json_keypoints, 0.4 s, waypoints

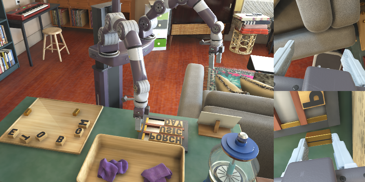R 467 -381 94, 1 -4 -100, 47 -88 5, 48. L 569 234 258, 16 0 -99, 0 -100 0, 94. Base. Camera 1038 -1120 895, -53 66 -54, 77 64 3
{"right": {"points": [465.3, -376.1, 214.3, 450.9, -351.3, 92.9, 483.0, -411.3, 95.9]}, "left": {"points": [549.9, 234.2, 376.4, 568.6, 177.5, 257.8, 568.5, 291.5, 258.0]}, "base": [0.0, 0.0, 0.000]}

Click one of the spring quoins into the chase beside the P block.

{"right": {"points": [497.7, -357.6, 189.6, 487.3, -337.2, 68.2, 515.9, -388.2, 71.3]}, "left": {"points": [550.0, 234.3, 376.2, 568.7, 177.5, 257.6, 568.6, 291.5, 257.8]}, "base": [-0.1, 0.0, 0.000]}
